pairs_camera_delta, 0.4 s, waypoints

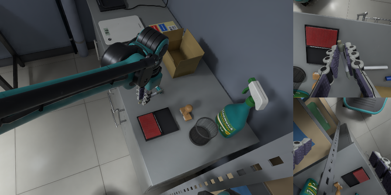R 79 271 399, -7 52 85, -91 -39 16, 116. L -13 3 669, -11 54 84, -65 -68 35, 14. Camera 697, 7 -52 -85

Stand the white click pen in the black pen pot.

R: position x=+0 y=+0 z=+0 rotation rx=+0.1 ry=+0.0 rz=+0.0 | L: position x=+48 y=+32 z=-54 rotation rx=-7.3 ry=-19.7 rz=-19.5 grip=-5
